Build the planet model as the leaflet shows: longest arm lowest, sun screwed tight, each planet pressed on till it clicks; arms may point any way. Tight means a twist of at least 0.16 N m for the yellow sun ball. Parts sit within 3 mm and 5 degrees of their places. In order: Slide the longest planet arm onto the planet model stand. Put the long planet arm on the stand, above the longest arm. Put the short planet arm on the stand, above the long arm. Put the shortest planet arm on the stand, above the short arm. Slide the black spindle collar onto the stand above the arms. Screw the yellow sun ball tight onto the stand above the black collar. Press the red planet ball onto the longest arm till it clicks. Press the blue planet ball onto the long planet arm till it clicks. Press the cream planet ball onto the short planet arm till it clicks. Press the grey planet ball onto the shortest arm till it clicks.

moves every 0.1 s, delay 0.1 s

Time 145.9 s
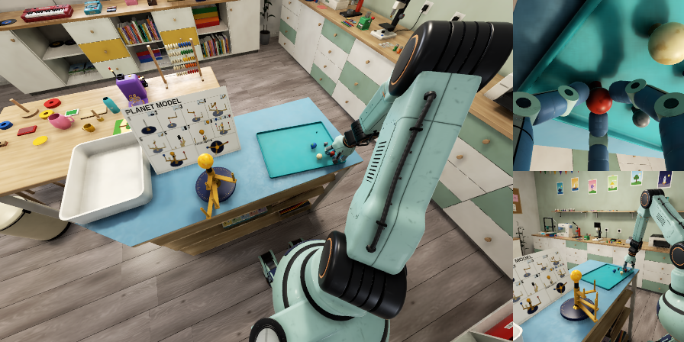C559 R593666377499595531456471585020t500482647i516510647m485509647e569531318

R500496500t500529481i465480470m534481471
R501490499t500528482m533481472
R501483499500499499500
R500476500500498499500t500527483i466481472
R496471498499496499500
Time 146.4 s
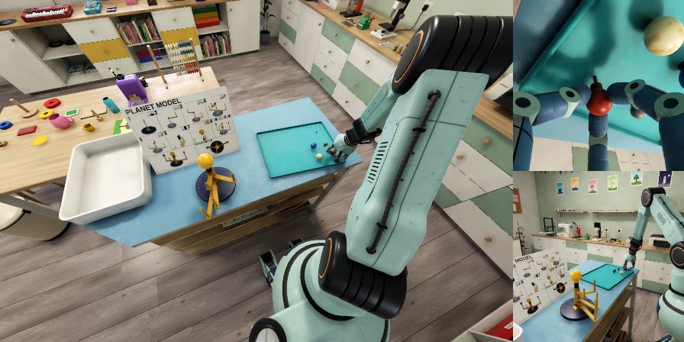C559 R593661376500595532456472585016t500484645i515508645m486508645e568529316

R491465494499494499500
R480467488500492499500
R466475481499491499500
R458484476499492500500
R455489475499492500500
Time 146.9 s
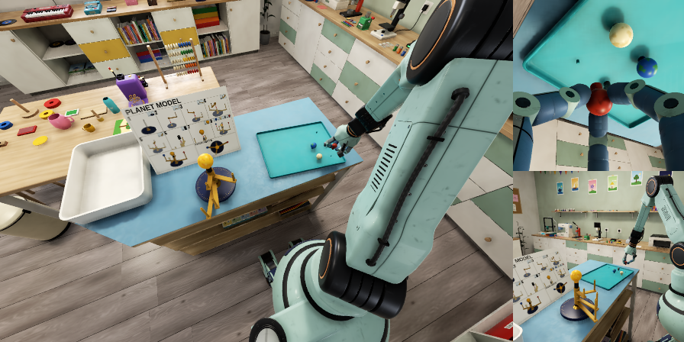C559 R584645371498595531445473579016t500484645i515509645m486508645e560517304

R454491474499492500500
R454491473499492501500
R454491473499492501500
R454491474499492501500
R454491474499492501500
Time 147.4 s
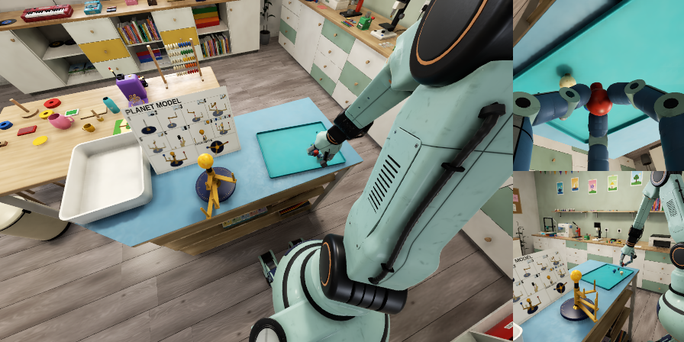C559 R559639357494595530434474571016t500484645i515509645m486508645e549508290

R455491475499492501500
R455491475499492501500
R454491474499492501500
R454491474499492501500
R453491474499491501500
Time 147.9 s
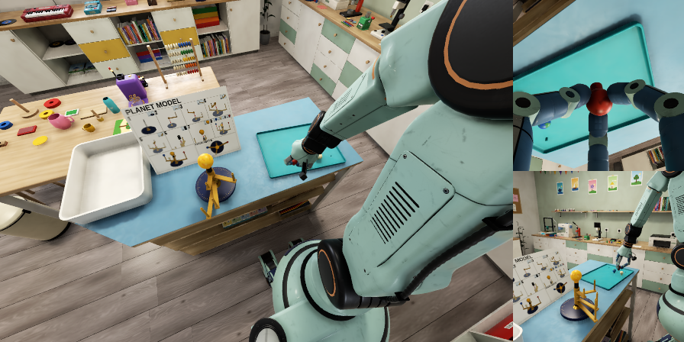C559 R534634342489596527424474560016t500484645i515509645m486508645e542503275

R453490474500492501500
R454490474500492501500
R454490475500492501500
R453490475499492501500
R452491474499492501500
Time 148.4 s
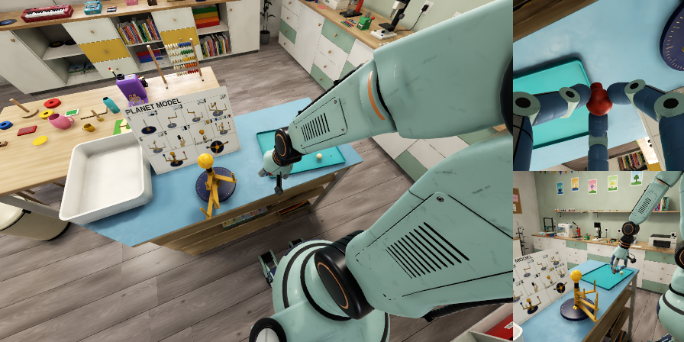C559 R509629328485595526416474548016t500484645i515509645m486508645e543500264

R452491474500492501500
R452491474500492502500
R453491474500492502500
R452491474500492502500
R452492473500491501500
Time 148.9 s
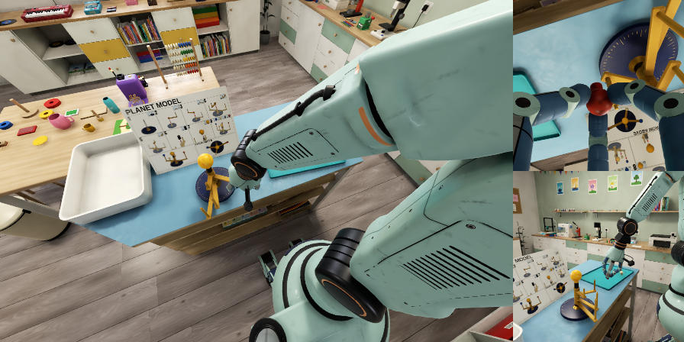C559 R483624313481595524410473535016t500484645i515509645m486508645e544500263

R453492474500491501500
R454493475500492502500
R457496477500493502500
R464502481500493501500
R475507486500494501500
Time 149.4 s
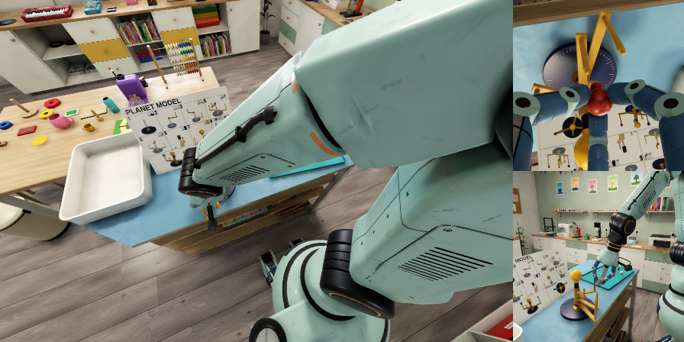C559 R459620299476595522406471521016t500484645i515509645m486507645e535502266

R486511493500495500500
R494510497500497500500
Rm534482472
hold
hold
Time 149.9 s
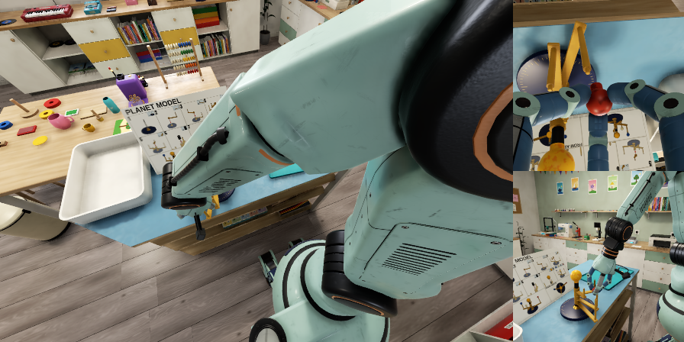C559 R451624294475595521405472514016t500484645i515509645m486508645e528503268

R506500503
R513501505501500500500
R518501507501500499500
R520501508501500498500
R517500507
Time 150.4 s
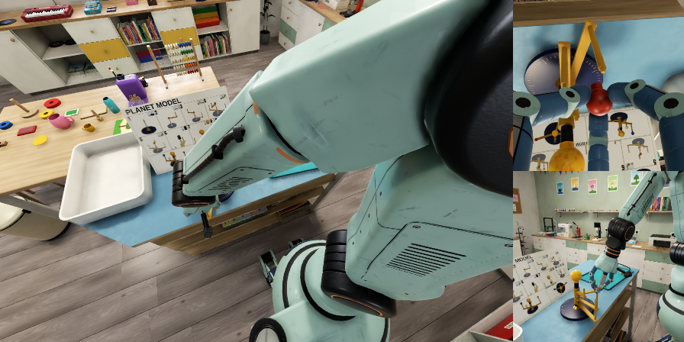C559 R456624296475594521405472514016t500484645i515509645m486508645e531503268

R512500504501500499500
R506500502
hold
hold
hold
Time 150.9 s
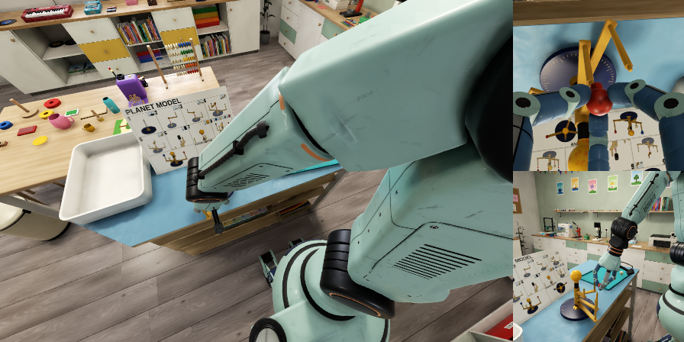C559 R462624299476595522405473513016t500484645i515509645m486508645e534502267

R495501498
R489501495
R484501494500500499500
R482501493
R485501494
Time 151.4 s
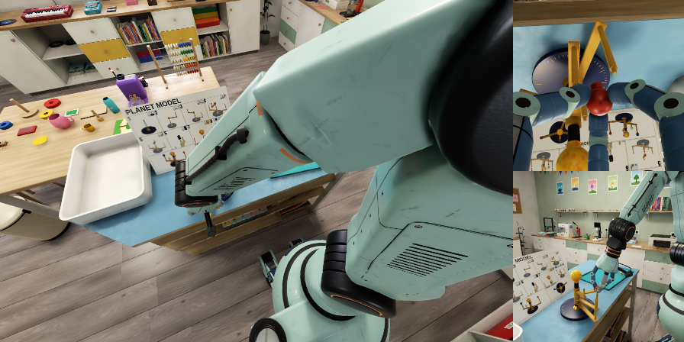C559 R456625297477595522404474513016t500484645i515509645m486508645e531503268

R489501495
R494500497
hold
hold
hold
R500505500
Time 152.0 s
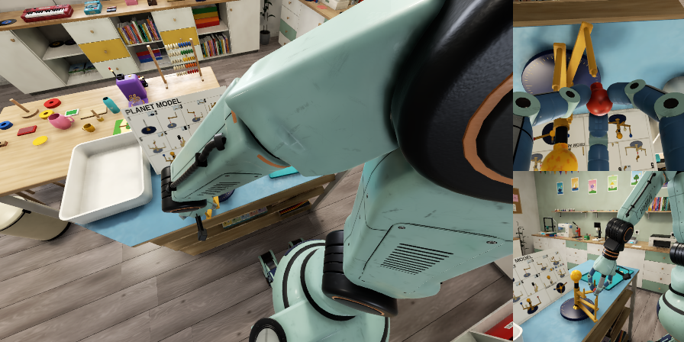C559 R452625295477595522404474513016t500484645i515509645m486508645e527503268

R500510500500500501500
R500511500t500526483i465482471
R500509500
R500507500
R500505500
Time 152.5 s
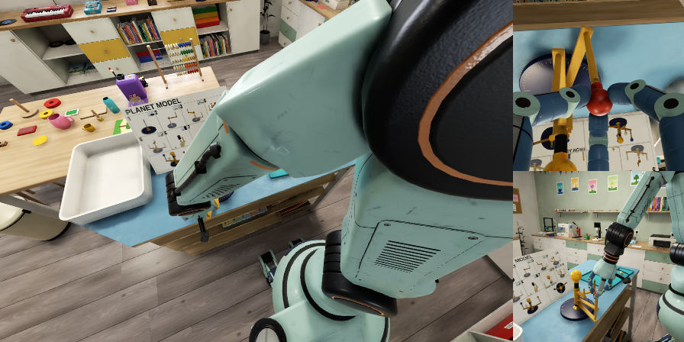C559 R452629295476595522405473513016t500484645i515509645m486508645e524504269

R500503500
hold
hold
R500503500
R500506499
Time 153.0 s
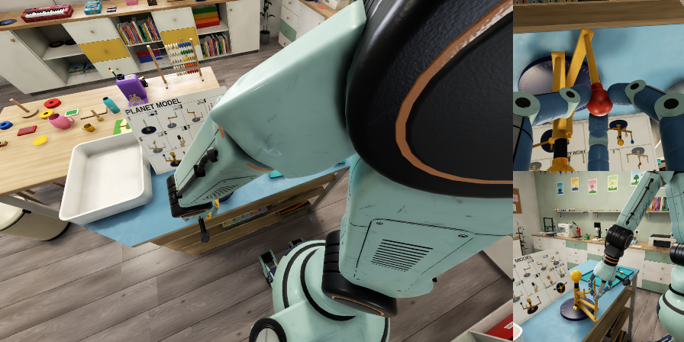C559 R452631295476595522405473513016t500485645i515509645m486508645e523505270

R500507499
R500508500
R500510500
R500511500
Ri467479472m533480472
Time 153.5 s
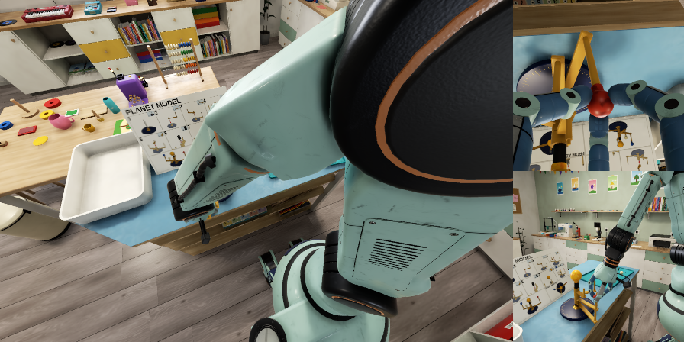C559 R452633294476594523405472513016t500485644i514510645m486509645e521505270

R501507502
R501501503
R500496504
R500493504
R500491504
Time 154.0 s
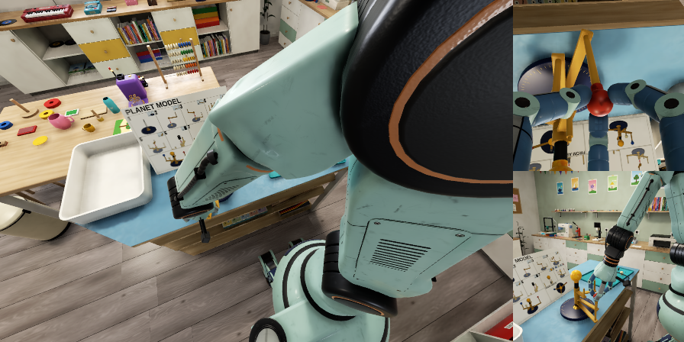C559 R452631295476594522405473513016t500485644i515509645m486508645e522505270

R500490504
R500491504
R500494502
hold
hold
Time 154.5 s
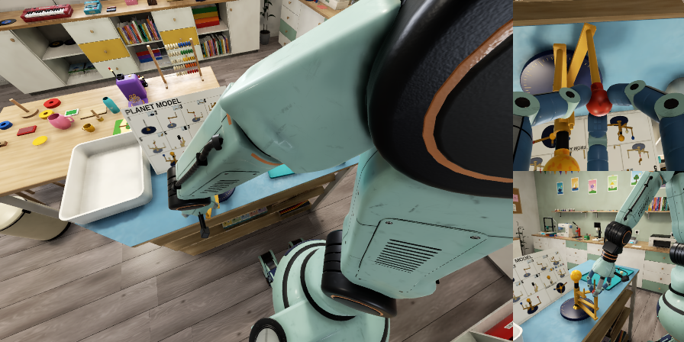C559 R453628297476595522405473513016t500484645i514509645m485507645e525504269

R499503496t500514493i482489489m519490489
R499508493t500501500i499500500m501500500
R500506495t500498500i502501500m498501500
R500501498t500496500i503502500m497502500
R501492500500501500500t500491500i507504500m492505500
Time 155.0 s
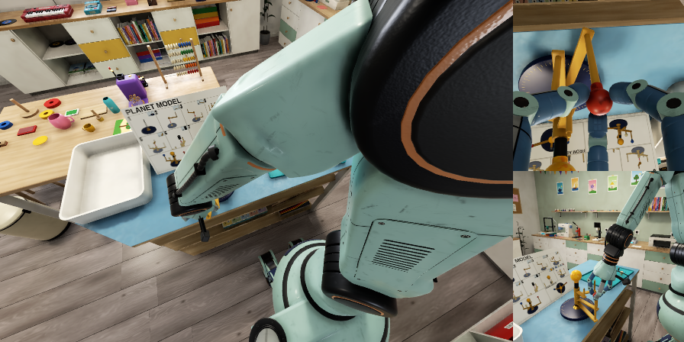C559 R453630295476595522405473513022t500482645i516510646m483509646e524505270

R502483501500502500500t500489500i508504500m491506500
R506476504499503500500t500493501i507503501m493504501
R513473510499504500500t500497501m497502501
R525482520499505500500
R536495528500506499500
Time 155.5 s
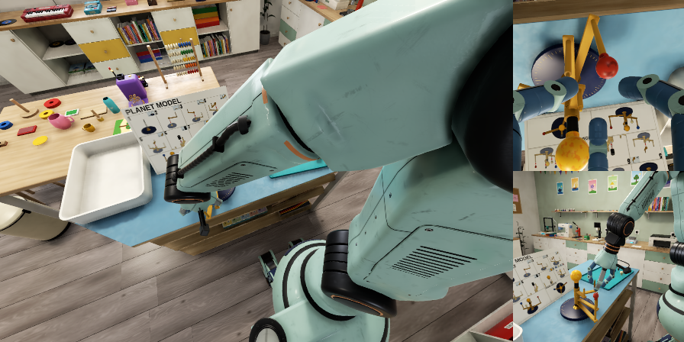C559 R457619298477595523406473518041t500472646i525514646m475514647e533502267

R540505532500505498500
R540510532500505498500
R540512532500505498500
R541513532501505498500
R542513532501505498500
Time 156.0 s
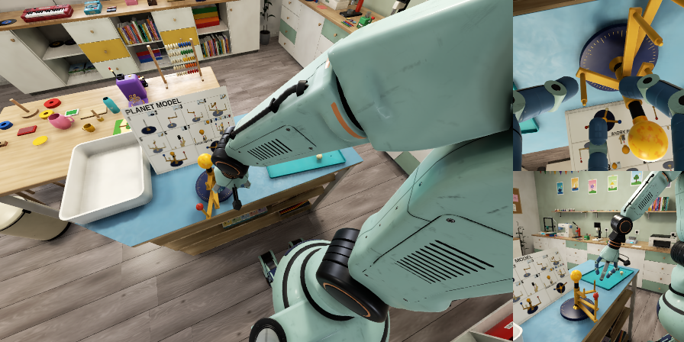C559 R479623316481595524407475528041t500471646i525514647m475514647e540501265

R542512532501505498500
R542512533501506498500
R541513532501506497500
R541513532500505498500
R541512533500505498500
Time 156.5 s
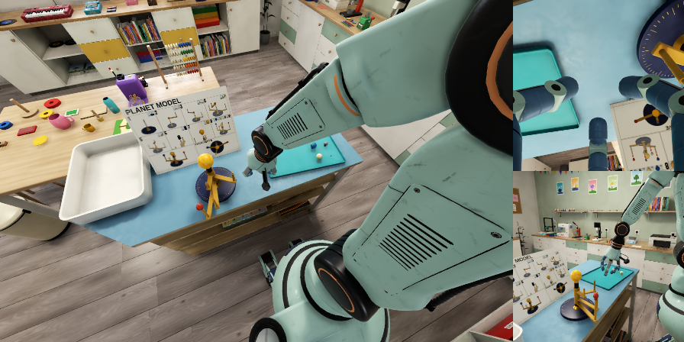C559 R501630333486596526410477536041t500471646i525514647m475514647e539502270

R542512533501505498500
R542513533501505498500
R543513533501505499500
R543514533501505499500
R542514532501505499500
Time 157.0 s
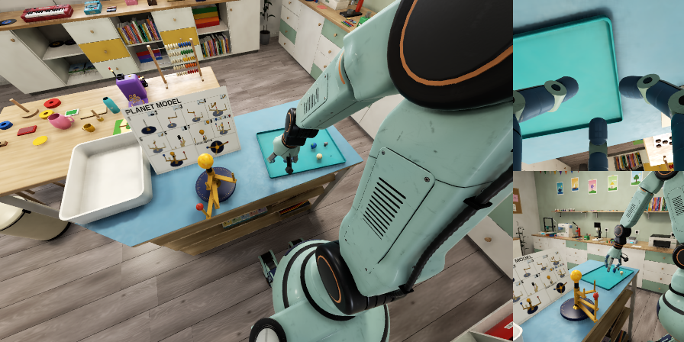C559 R523636352490596527413478544041t500471646i525514647m475514647e539505282

R541513532501505499500
R542513532501505499500
R542514532501505499500
R542514533501505499500
R541513533501505499500
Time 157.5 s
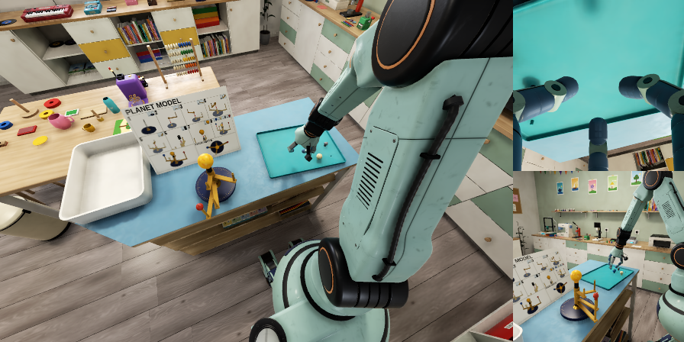C559 R546643369493595529417478552041t500471646i525514647m475514647e544512298

R540513532501505499500
R538512529501505499500
R534510526501504499500
R528508521501504499500
R520506516
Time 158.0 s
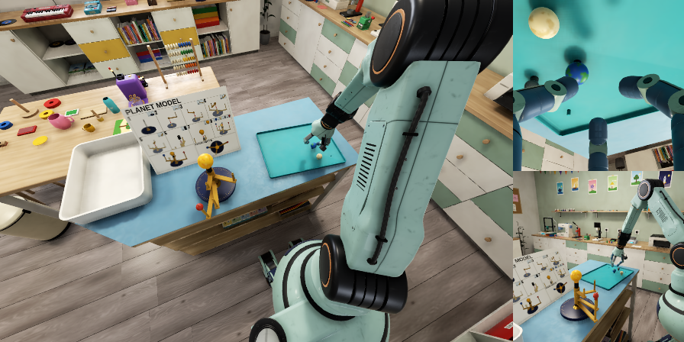C559 R566650385496595530422478558041t500471646i525514647m475514647e553522311

R513504511
R506502505500501499500
hold
R500500500
hold
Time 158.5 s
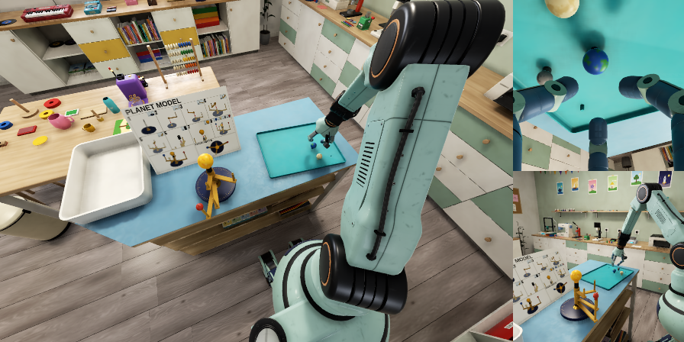C559 R571651389497595530423479560041t500471646i525514647m475514647e556526315

R500501500
R499509500
R499517500
R499524500
R500525500
R500522500
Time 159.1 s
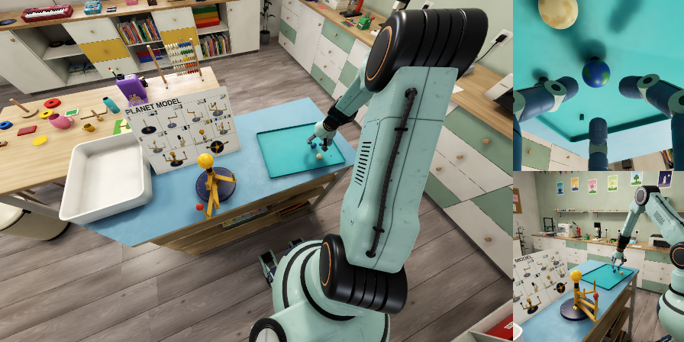C559 R571658389498595530423479560041t500471646i525514647m475514647e557529319

R499515500
R499508500
R500503500
hold
hold
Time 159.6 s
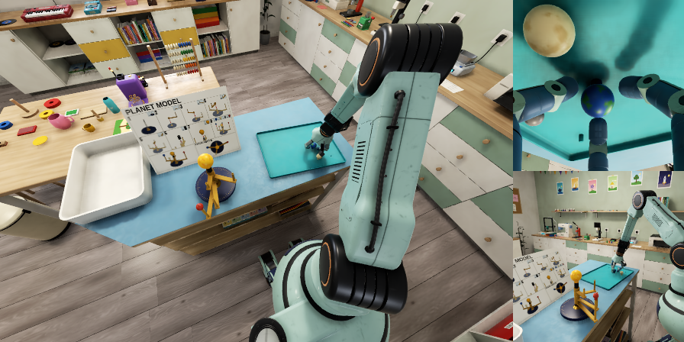C559 R571665389498595530423479560041t500471646i525514647m475514647e558533323

R500500500500500501500t500505500i496498500m505498500
hold
Rt500505500i496498500m505497500
Rt500505500i496497500m505497500
Rt500505500i496497500m505497500
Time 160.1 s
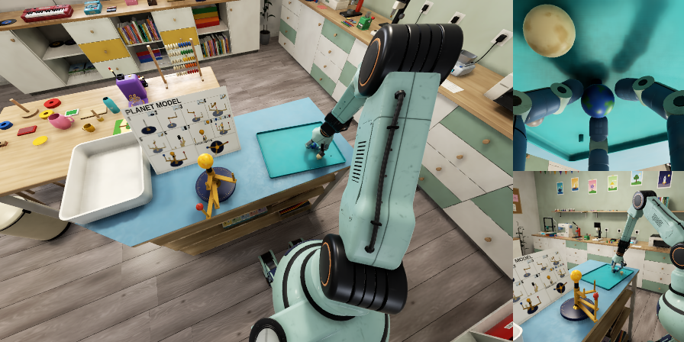C559 R571665389497595530423478560031t500477646i521512647m480512647e558534323

Rt500505500i496497500m505497500
Rt500501500i498499500m502499499
Rt500512494i484491492m516491491
Rt500523487i471484480m529483479
Rt500530481i464479470m536479470
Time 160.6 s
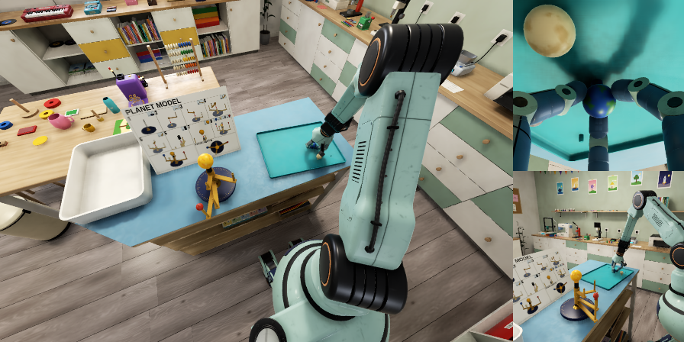C559 R571665389497595530423478560024t500481646i518510647m483510646e558534323

R500499500
R500493500i465480472
R498487499
R492486494500498500500
R484488488500496499500
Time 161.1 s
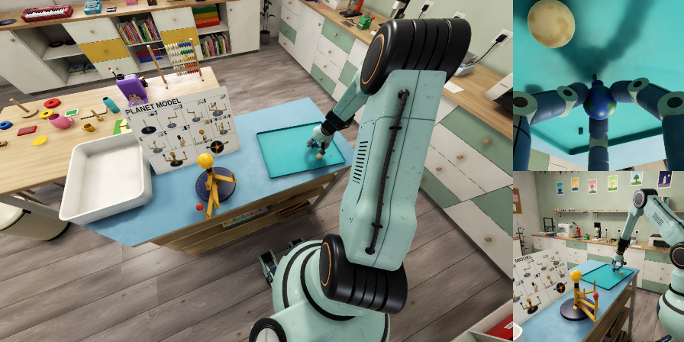C559 R570661389497595530423478560022t500482645i517510646m484510646e557532321

R475489481499493499500
R468489475499491500500
R464488471499490500500
R461487469499490500500
R460486469499489500500
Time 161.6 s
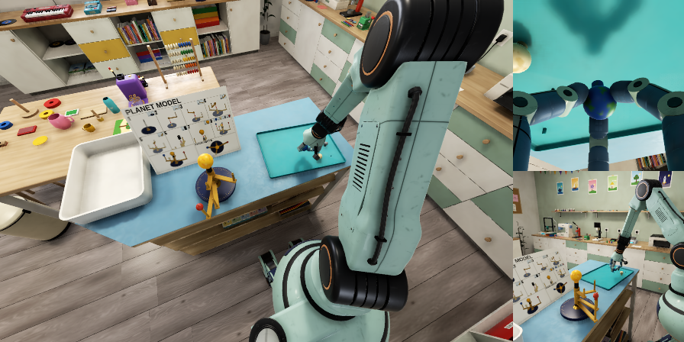C559 R554655376494596529414480548022t500482645i517510646m484510646e550523312

R460487469499489500500
R460487468499489500500
R460486469499489500500
R460486469499489501500
R460486468499489501500
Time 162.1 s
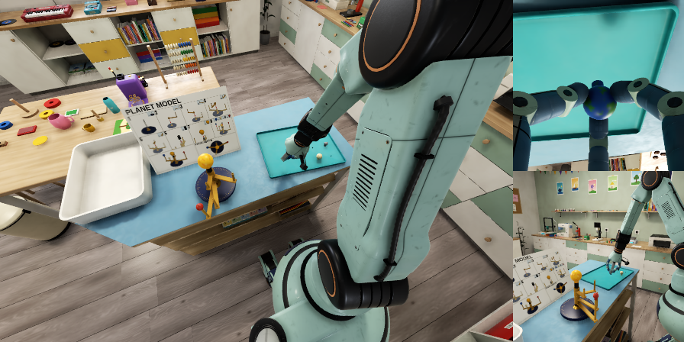C559 R532647359489596526406481529022t500482645i517510646m484510646e541513299

R460486468499489500500
R459486469499489500500
R459487469500489501500
R460486469500489501500
R459485469500489501500
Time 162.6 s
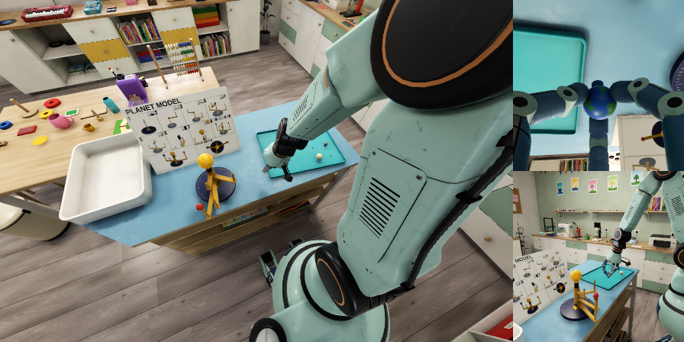C559 R510640341483596524402481509022t500482645i517510646m484510646e536506284

R459486469500489501500
R459486469500489501500
R459485469500489501500
R459485468500489501500
R458486469500490501500
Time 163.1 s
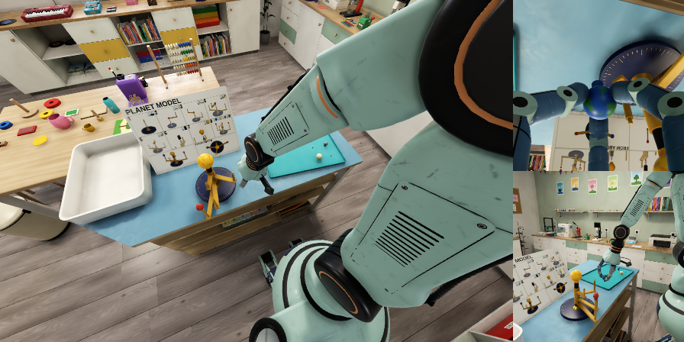C559 R488632323478595521403480489022t500482645i517510646m484510646e537503272

R459487470500490501500
R461487471501490501500
R466489474501491501500
R472491479500492501500
R480494485500495501500
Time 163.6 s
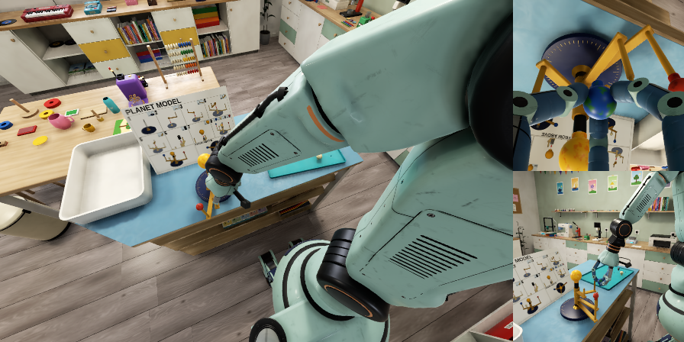C559 R468625308474595519406480471022t500482645i517510646m484510646e537502268

R487496490500497501500
R493498495t500527483i465481472
hold
hold
R500500500
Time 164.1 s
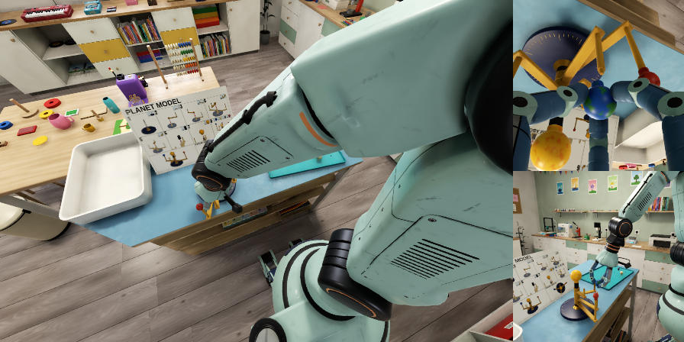C559 R463623304473595518408479467022t500482645i517510646m484510646e536502267

R500501500499499500500
R498505499499499501500
R496510499499500501500
R496511499
R497510500
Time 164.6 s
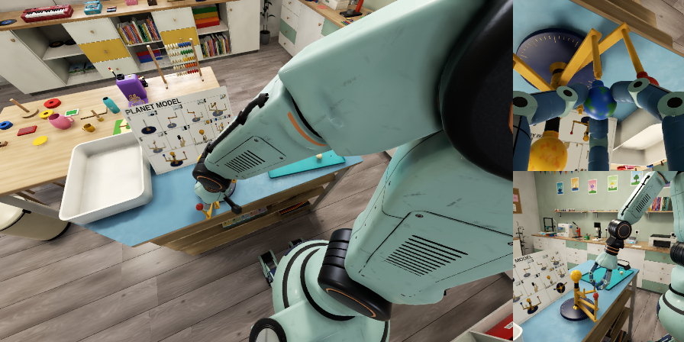C559 R462626303472595516408478467022t500482645i517510646m484510646e534502268

R499508500499500501500
R500506500
R501504500
hold
R500500500
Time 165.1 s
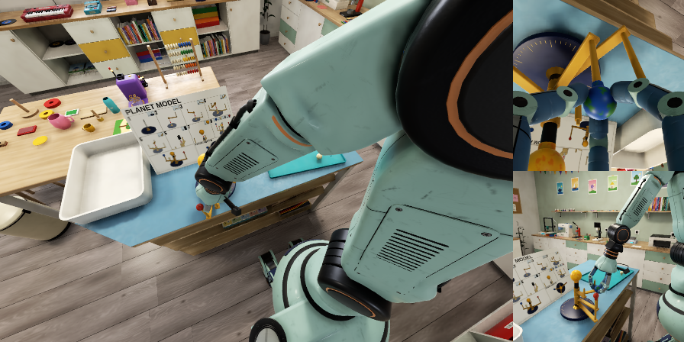C559 R461630303471594515408477467022t500482645i517510646m484510646e530503270

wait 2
R500502499
R500505499
R500507499
R500508499
R500509500
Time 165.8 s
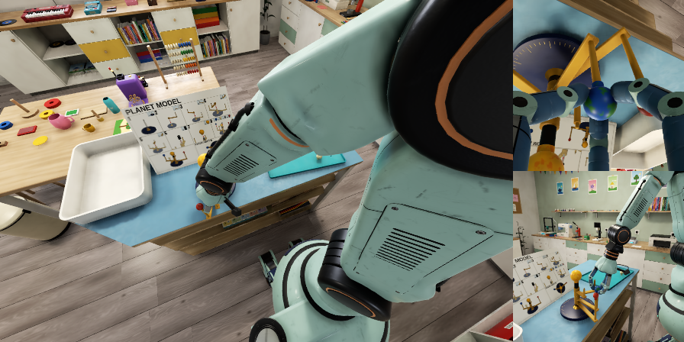C559 R461631303471594515408477467022t500482645i517510646m484510646e529504271

R500509500
R501508500500501499500
R500507500
R500501501
R500496502
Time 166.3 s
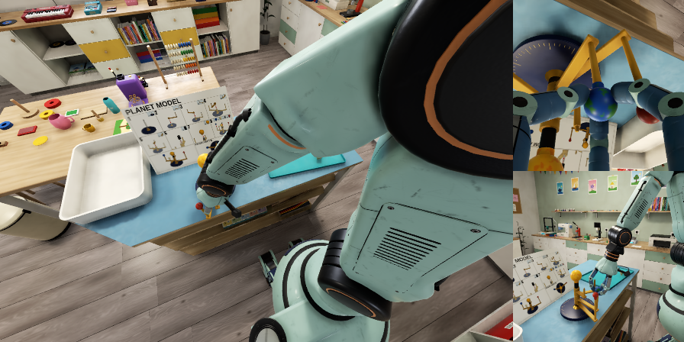C559 R461632303470594516408477468022t500483645i517511645m483510646e528504271

R500493503
R500491503
R499490503
R499490503
hold
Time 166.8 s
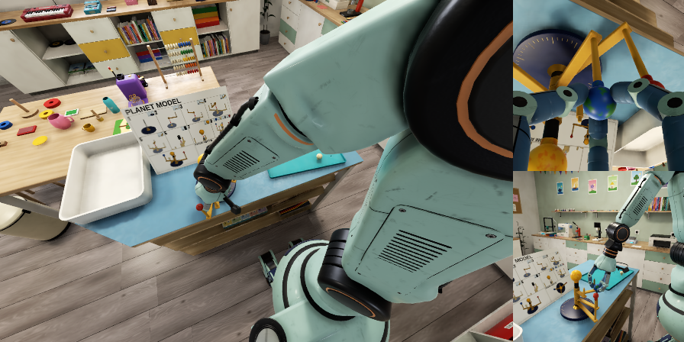C559 R461628304471594516408477468022t500482645i517510645m483509646e531503270

Rt500528483i467480474
hold
hold
R501502496t500515492i482489489m521489488
R502507493t500500499i499500500m501500500
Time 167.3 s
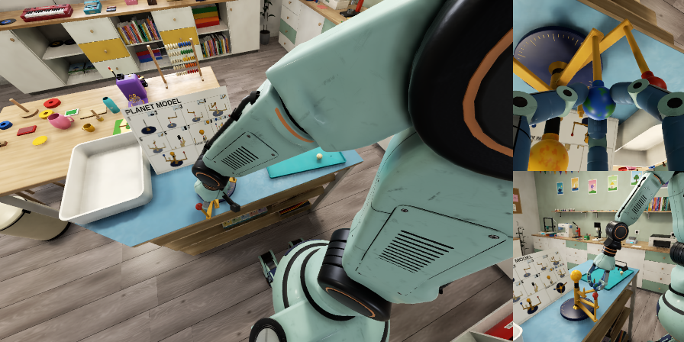C559 R461627305471595515408477468022t500482645i516510645m482509646e532503270

R502506495t500498500i501501500m498501500
R501501498t500497500i503502500m497502500
R500491500500501500500t500493500i506503500m493504500
R502482501499503500500t500492500i507504500m493505499
R508475504499505500500t500494501i504502501m496503500
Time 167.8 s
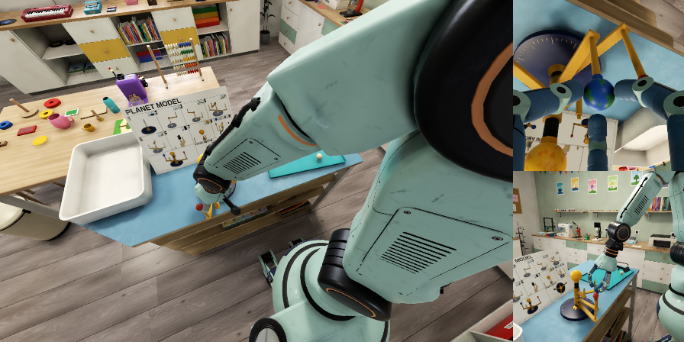C559 R461627304472595516408477469035t500475646i522513646m477512647e532503270

R516473509499507500500t500498501i502501501
R530484517499509499500
R541499524499510497500
R545509527500510496500
R544513528501509496500
